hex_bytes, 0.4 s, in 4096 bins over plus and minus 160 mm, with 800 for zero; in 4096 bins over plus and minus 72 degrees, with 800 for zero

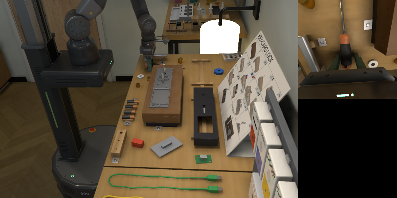R -46 707 1330, 0 100 0, -16 0 -99, 44. Camera 721, -4 56 83, 100 8 0

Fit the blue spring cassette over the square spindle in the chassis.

7FF8067A18008008009A8
